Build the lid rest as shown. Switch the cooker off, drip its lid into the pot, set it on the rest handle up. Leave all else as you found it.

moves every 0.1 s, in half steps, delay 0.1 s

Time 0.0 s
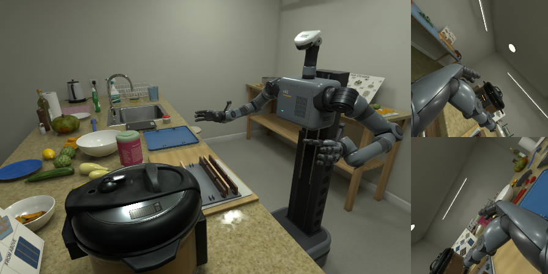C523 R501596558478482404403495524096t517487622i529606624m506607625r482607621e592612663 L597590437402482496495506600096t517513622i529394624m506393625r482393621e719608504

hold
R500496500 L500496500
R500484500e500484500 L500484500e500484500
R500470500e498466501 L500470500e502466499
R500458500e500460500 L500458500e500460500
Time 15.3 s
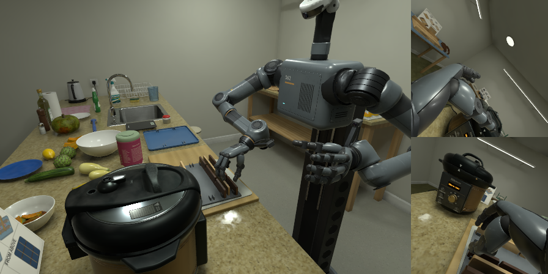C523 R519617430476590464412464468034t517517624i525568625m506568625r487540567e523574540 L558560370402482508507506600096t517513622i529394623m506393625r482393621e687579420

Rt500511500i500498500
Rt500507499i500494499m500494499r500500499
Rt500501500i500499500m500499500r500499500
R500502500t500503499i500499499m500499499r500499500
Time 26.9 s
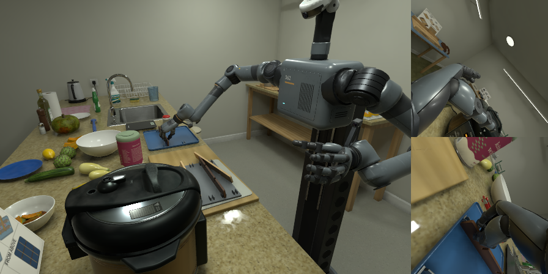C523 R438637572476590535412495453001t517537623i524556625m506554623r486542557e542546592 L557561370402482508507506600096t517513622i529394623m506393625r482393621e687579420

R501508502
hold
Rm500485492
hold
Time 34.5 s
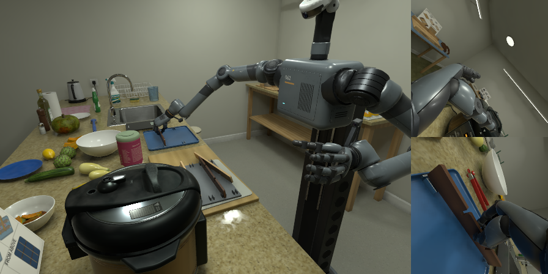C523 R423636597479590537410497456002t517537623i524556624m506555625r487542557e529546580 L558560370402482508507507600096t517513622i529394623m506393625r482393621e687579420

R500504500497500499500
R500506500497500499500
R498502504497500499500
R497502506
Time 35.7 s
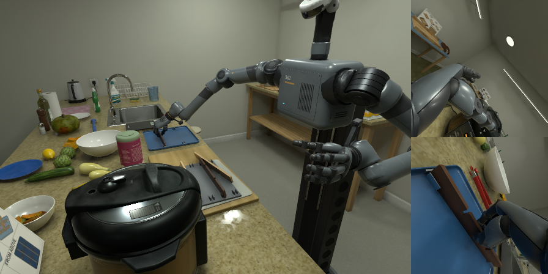C523 R423640598478590538410497456002t517537623i524556624m506555624r487542557e529550579 L558560370402482508507506600096t517513622i529394623m506393625r482393621e687579420

hold
hold
Rt501510497i500495499m500495498
Rt501500500i500500501m500499500
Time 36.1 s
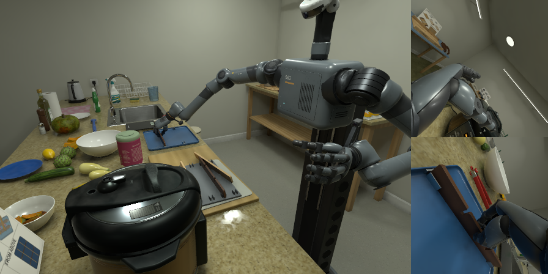C523 R423640598478590538410497456002t516537623i524556624m506555624r487542557e529550579 L558561370402482508507506600096t517513622i529394623m506393625r482393621e687579420

Rt500499500i500501500m500501500
Rt500499500i500502500m500502500
Rt500499499i500502499m500502499
Rt500498500i500503500m500503500
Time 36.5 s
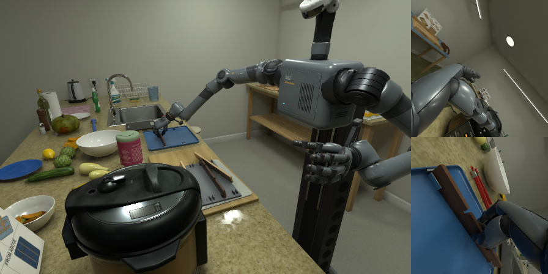C523 R423640598478590538410497456007t516534624i525558625m506557625r487542557e529550579 L558561370402482508507506600096t517513622i529394623m506393625r482393621e687579420

Rt500493500i501507500m500508500r500499504
Rr500498506
Rt500496500m500505500r500498506
Rr500500505
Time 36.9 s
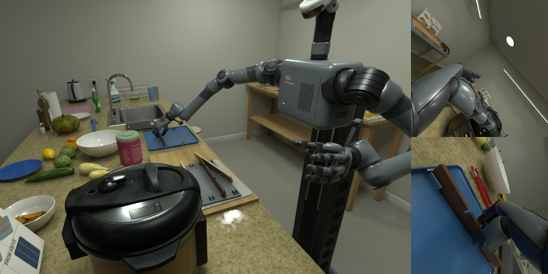C523 R423640598478590538410497456020t516528623i525565625m506565625r487540562e529550579 L558560370402482508507506600096t517513622i529394623m506393625r482393621e687579420

R500488500r500500504
R500464500
R500436500
R501412497r500500501
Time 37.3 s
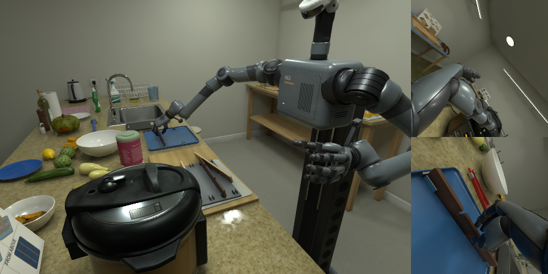C523 R423633598478590538410497456021t516528623i525565625m506565625r487540566e530543581 L557560370402482508507507600096t517513622i529394623m506393625r482393621e687579420

R510408485499500498500
R529424462497500495500
R546452439495498491500
R556480421494496490500
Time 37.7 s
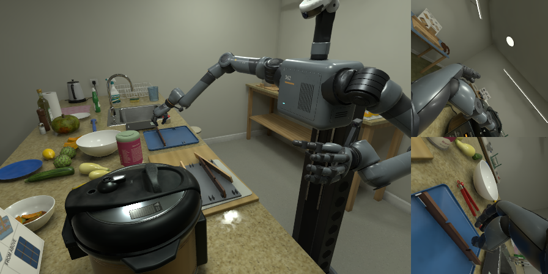C523 R427617592480591537410497456021t516528623i525565625m506565625r487540567e533529585 L558561370402482508507506600096t517513622i529394623m506393625r482393621e687579420

R560496412492496491500
R561500409492498491500e526480517
R561500409494498490500
R561498409494496490500
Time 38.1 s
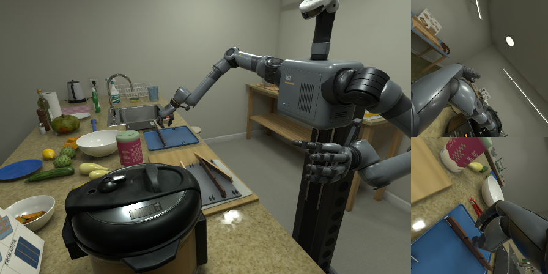C523 R441616571486594531411502454021t516528623i525565625m506565625r487540567e542522591 L558560370402482508507507600096t517513622i529394623m506393625r482393621e687579420

R561498409492496491500
R560500412491498489500
R560500412493498488500
R559498410494496490500
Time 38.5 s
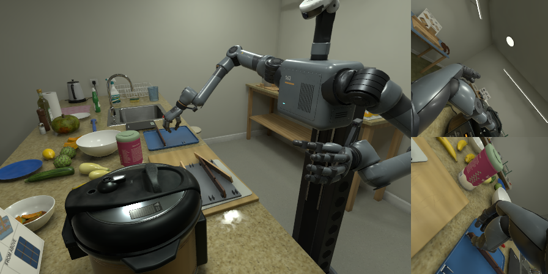C523 R455615551492596526413506452021t516528623i525565625m506565625r487540567e544520592 L558560370402482508507507600096t517513622i529394623m506393625r482393621e687579420

R559498410492496491500
R560500412492496491500e490492490
R560498412494498490500e486492487
R559496410494498490500
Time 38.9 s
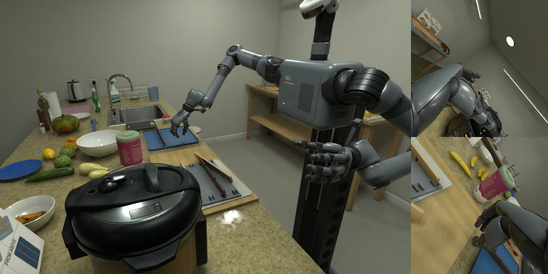C523 R466615534497598521414508449021t516528623i525565625m506565625r487540567e544520592 L558560370402482508507507600096t517513622i529394623m506393625r482393621e687579420

R560498412492496491500
R560500412492496491500
R560498412494498490500
R560498412494498490500
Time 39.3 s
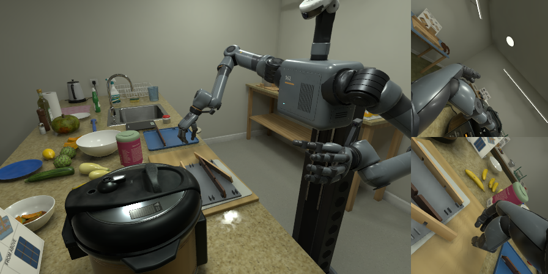C523 R481614512504599516416512447021t516528623i525565625m506565625r487540567e538520587 L558560370402482508507507600096t517513622i529394623m506393625r482393621e687579420

R557498411492496491500e465500467
R559498410492496491500
R560498412492496491500
R558500413494498490500
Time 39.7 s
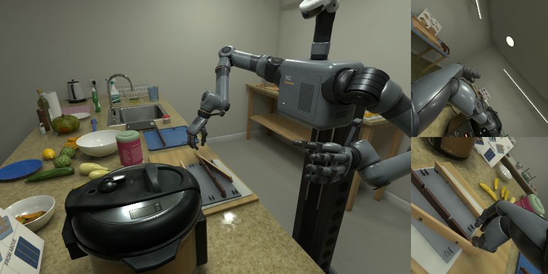C523 R494614492511599511419515444021t516528623i525565625m506565625r487540567e530521580 L558561370402482508507506600096t517513622i529394623m506393625r482393621e687579420

R560498412494498490500e459508450
R560498412492496491500e462508446
R558506413493496492500e461518441
R558518416494498494500e461528432
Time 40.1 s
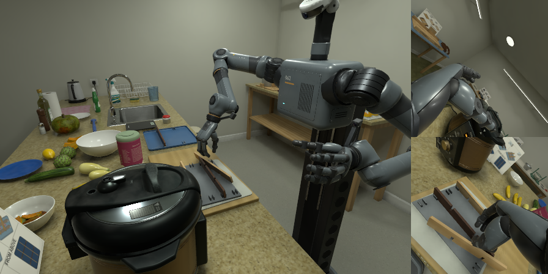C523 R506614475517598507421518442021t516528623i525565625m506565625r487540567e523523571 L558561370402482508507506600096t517513622i529394623m506393625r482393621e687579420

R549528430495500496500e467532436
R535534449
R521528472499498498500
R508512491
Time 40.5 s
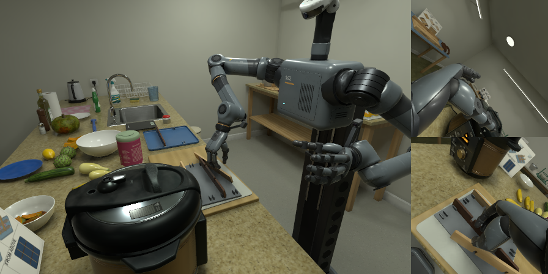C523 R515621461520598506422519441021t516528623i525565625m506565625r487540567e515531556 L558561369402482508507506600096t517513622i529394623m506393625r482393621e687579421

hold
hold
hold
R504516502
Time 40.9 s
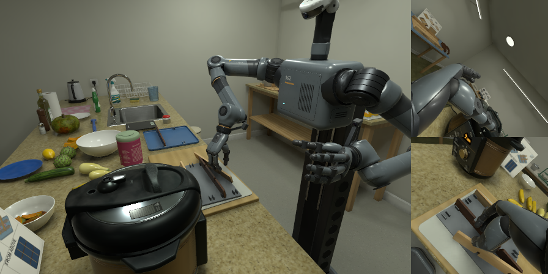C523 R516621461520598505422519440021t516528623i525565625m506565625r487540567e515531556 L558560370402482508507507600096t517513622i529394623m506393625r482393621e687579420

R507530508
R508534509
R508532509
R508528507
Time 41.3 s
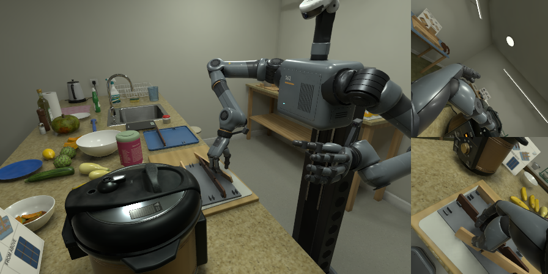C523 R517628462520598505422519440021t516528623i525565625m506565625r487540567e515536556 L558561370402482508507507600096t517513622i529394623m506393625r482393621e687579420

R507522505
R505520504
R505518504
R504510502
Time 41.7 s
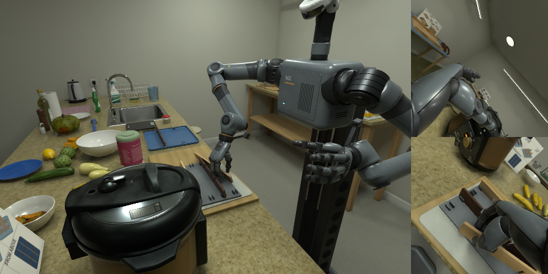C523 R518632463520598505422519440021t516528623i525565625m506565624r487540567e515539557 L558561370402482508507506600096t517513622i529394623m506393625r482393621e687579420

Rm500501500
hold
R500502500
Rt500502500i500498500m500498500
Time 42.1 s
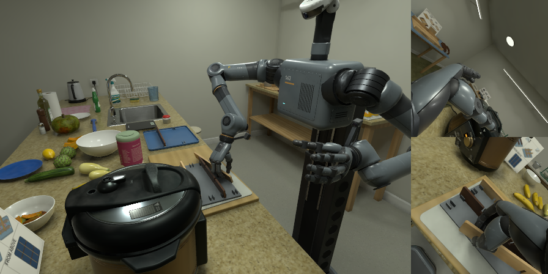C523 R519632463520598505422519440021t516528623i525565625m506565624r487540567e515540557 L558560370402482508507507600096t517513622i529394623m506393625r482393621e687579420

Rt500504500i500495500m500496500
Rt500504500m500496500
Rt500504500i500495500m500495500
Rt500504500i500495500m500495500
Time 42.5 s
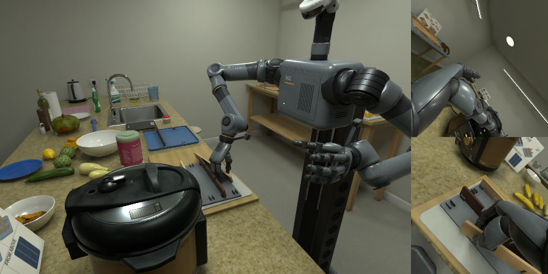C523 R519633464520598505422519440013t516531623i525561625m506561624r487540567e515540557 L558561370402482508507506600096t517513622i529394623m506393625r482393621e687579420

Rt500504500i500495500m500495500
Rt500504500i500495500m500495500
Rt500499500i500499500m500495500
Rt501503499i500498499m500499499
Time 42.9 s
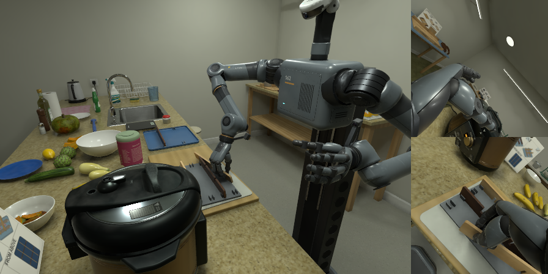C523 R519633463520598505422519440005t516533624i524556625m506555625r487540567e515540557 L558560370402482508507506600096t517513622i529394623m506393625r482393621e687579420

Rt502511497i500495498m500497498r500500498
Rt502518494i499492497m500495497r500500497
Rt502519493i499491496m500493496r500500497
Rt502518494i499490496m500492496r500500497
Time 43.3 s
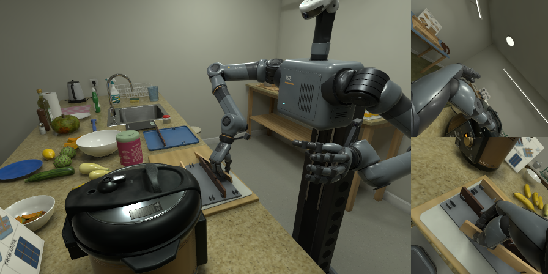C523 R519633463520598505422519440003t517536623i524556624m506555624r487540564e515540557 L558561370402482508507506600096t517513622i529394623m506393625r482393621e687579420

Rt502517494r500500497
Rr500500497
Rr500500497
R500500500498500501500
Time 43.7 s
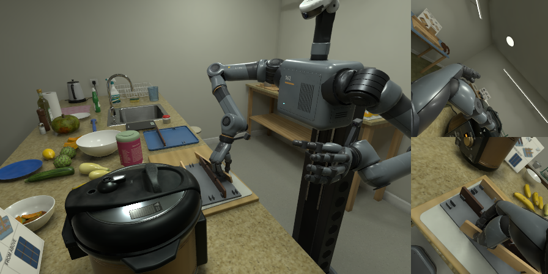C523 R519633463520598505422519440003t517536623i524556624m506555624r487540561e515540557 L558561370402482508507506600096t517513622i529394623m506393625r482393621e687579420

R501498502496500505500r500501497
R504498502495502507500
R505500504493502511500e505512513
R506500506488502516500r500501499
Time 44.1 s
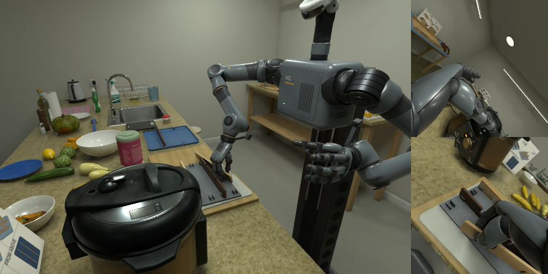C523 R519632464515599501421512440003t517536623i524556624m506555624r487541557e516542559 L558560370402482508507507600096t517513622i529394623m506393625r482393621e687579420

R508500507486502520500
R511500507486502520500
R510500506488502519500
R507500505489502518500
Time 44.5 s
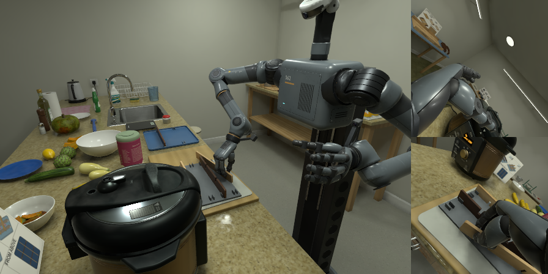C523 R520632465502600492419497441002t516536623i524555624m506555624r487542557e519547563 L558560370402482508507507600096t517513622i529394623m506393625r482393621e687579420

R506500503491500512500e507514508
R504502502495500507500
R500500500498500504500
hold
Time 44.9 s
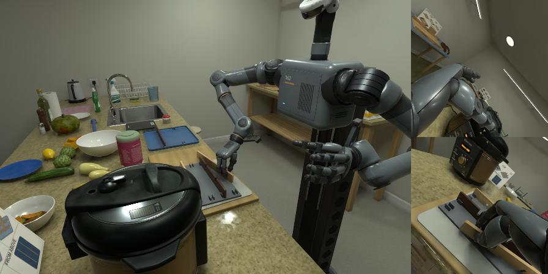C523 R521632465493599487420486442002t516536623i524555624m506555624r487542557e520551565 L558561370402482508507506600096t517513622i529394623m506393625r482393621e687579420

hold
R498500501502500496500t501513496i499493498m500494498r500501500
R497500499505500493500t500504499i500498499m500498499
Rt500499500i500501500m500501500r500499500
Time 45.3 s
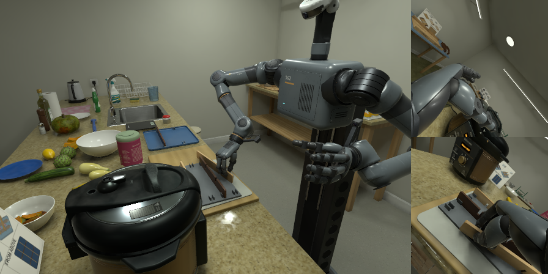C523 R521632465496599488419490442003t516535623i524556625m506555625r486543557e520550564 L558560370402482508507507600096t517513622i529394623m506393625r482393621e687579420

R499496498t500499500r500499500
R500478500502500499500t500499500i500502500m500502500
R497460499t500498500i500502500m500502500
R490450499506504503500t500495500i501506500m500507500r500500502
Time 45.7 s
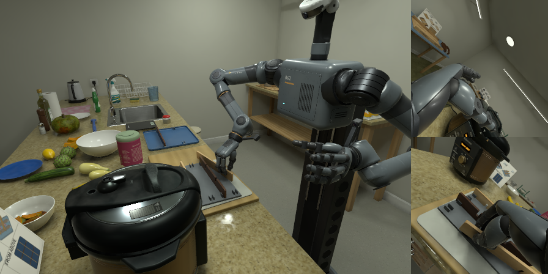C523 R521629465497599489419491442007t516533624i524558625m506557625r487542557e520548565 L557561370402482508507506600096t517513622i529394623m506393625r482393621e687579420

R483454498516508507500t500493500i501508500m500509500r500499505e485466474
R473470497522512510500t501495500r500498506e478470455
R467488496528514512500r500499506e477480440
R465496495530514512500r500500505
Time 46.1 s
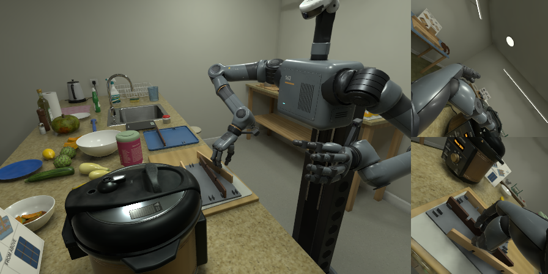C523 R515621465490599505415494447022t517527624i525566625m506566625r487540563e516541557 L558560370402482508507506600096t517513622i529394623m506393625r482393621e687579420

R463496496529514513500
R464498498529514513500
R467496498529514513500
R471496498526512513500
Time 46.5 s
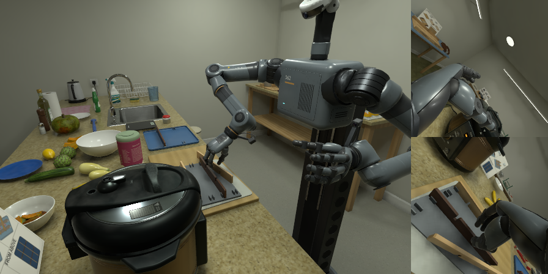C523 R507621466482594528410496456023t517527624i525566625m506566625r487540566e512540544 L558561370402482508507506600096t517513622i529394623m506393625r482393621e687579420

R477498497519508510500
R487500498512504505500
hold
R499498503
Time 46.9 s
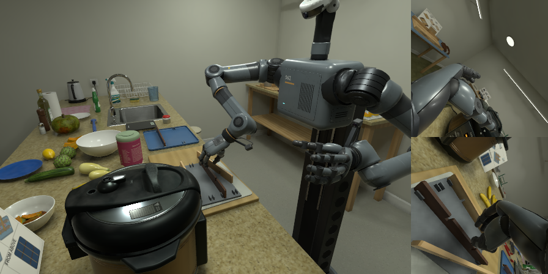C523 R503620465480590538409497459023t517527624i525566625m506566625r487540566e512540538 L558561369402482508507506600096t517513622i529394623m506393625r482393621e687579420

hold
R500504500
R501520502e500508493
R502538503498502501500e501518490
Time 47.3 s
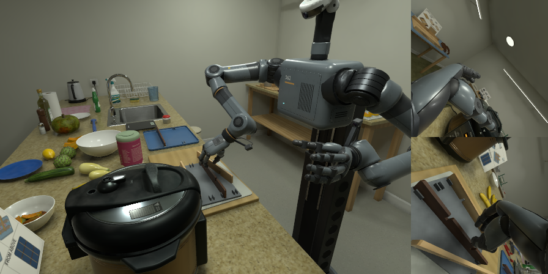C523 R503621466480590538409497459023t517527624i525566625m506566625r487540566e512540538 L558560370402482508507507600096t517513622i529394623m506393625r482393621e687579420

R502542503e502524492
R501538502e502522492
R500534500e502518492
R503530501
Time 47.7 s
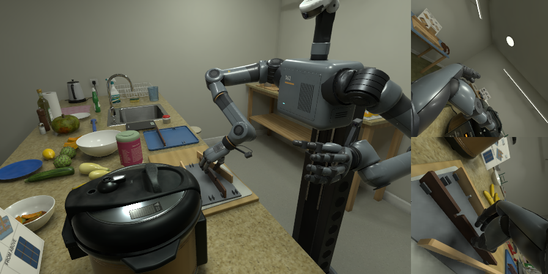C523 R504629466480591537409496460023t517527624i525566625m506566625r487540566e512544537 L558561370402482508507506600096t517513622i529394623m506393625r482393621e687579420

R501518502
hold
hold
hold
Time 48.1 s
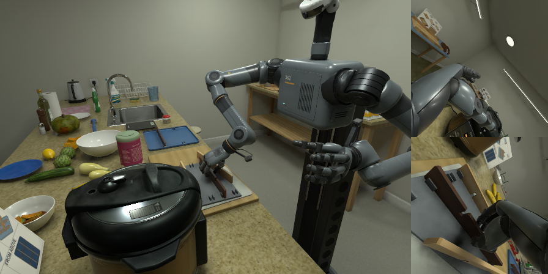C523 R504633466480591537409496460023t517527624i525566625m506566625r487540566e512547536 L558561370402482508507506600096t517513622i529394623m506393625r482393621e687579420

Rt500505500i500495500m500495500
hold
Rt500505500i500495500m500495500
Rt500504500i500495500m500495500
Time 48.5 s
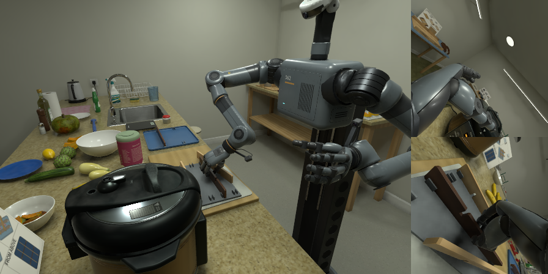C523 R504633466480591537409496460014t517531624i525562625m506562625r487540566e512547536 L558561370402482508507506600096t517513622i529394623m506393625r482393621e687579420

Rt500504500i500495500m500495500
Rt500504500i499495500m500495500
Rt500504500i499494500m500495500
Rt500499500i500499500m500494500
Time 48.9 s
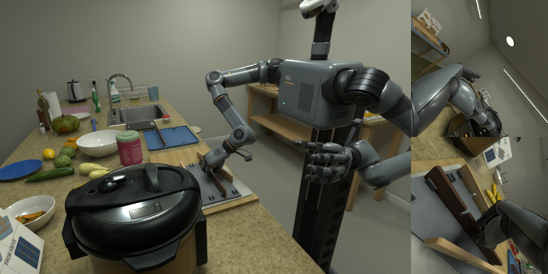C523 R504633466480591537409496460006t517534624i524557625m506556625r487540566e512547536 L558561370402482508507506600096t517513622i529394623m506393625r482393621e687579420

R500500500t500508497i500496498m500497498
Rt501517494i499493497m500495496r500500497
Rt502523491i499490496m500493495
Rt503521492m500491495r500500497
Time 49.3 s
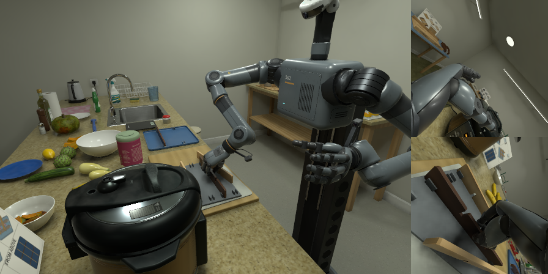C523 R504633466480591537409496460003t517536623i524556625m506555624r487541564e512547536 L558561370402482508507506600096t517513622i529394623m506393625r482393621e687579420

Rr500500497
Ri499489496
Rr500500497
hold
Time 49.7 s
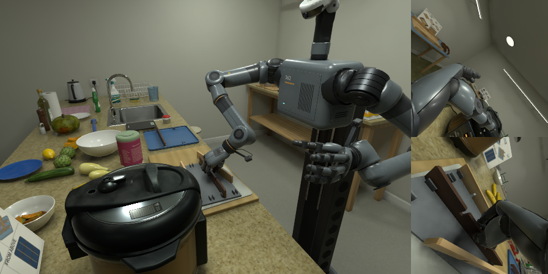C523 R504633466480591537409496460002t517536623i524556625m506555624r487541561e512547536 L558561370402482508507506600096t517513622i529394623m506393625r482393621e687579420

R500486500r500501497
R500466500
R499440503
R496416509r500501498e496446525
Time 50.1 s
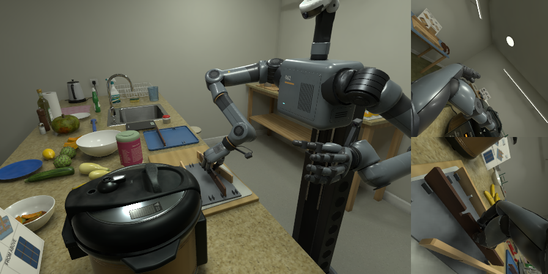C523 R504626466479591537409496460002t517536623i524556625m506555624r487541558e512543538 L557561370402482508507506600096t517513622i529394623m506393625r482393621e687579420

R488422530
R475454565
R465480592
R462496603e529470601
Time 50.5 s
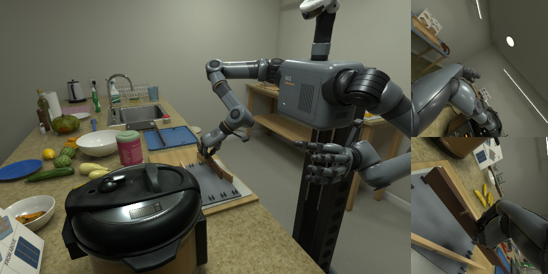C523 R499614479479591537409496460002t517536623i524556625m506555624r486542556e514534553 L558561369402482508507506600096t517513622i529394623m506393625r482393621e687580420

R462502603e537472596
R462504598e544476592
R462504598e552478590
R463502600e558478580
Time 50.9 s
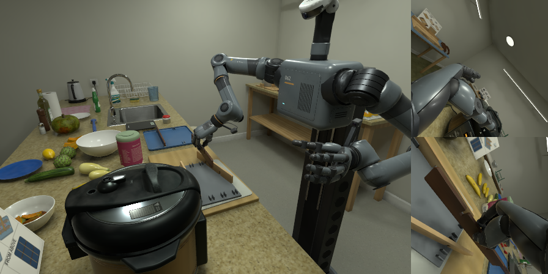C523 R492615498480591537409496460002t517536623i524556625m506555624r486542556e521529569 L557561370402482508507507600096t517513622i529394623m506393625r482393621e687579420

R463502600
R463502600
R461502601
R461502601
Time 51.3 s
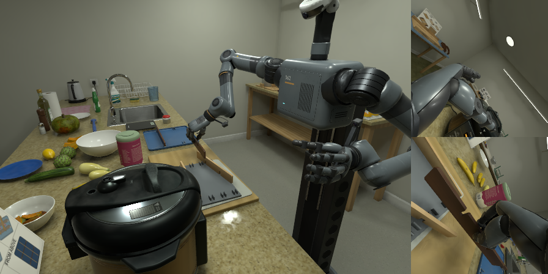C523 R484615520480591537409496460002t517536623i524556625m506555624r486542556e535525586 L558560370402482508507507600096t517513622i529394623m506393625r482393621e687579420

R463502600
R463502600
R463502600
R462502598
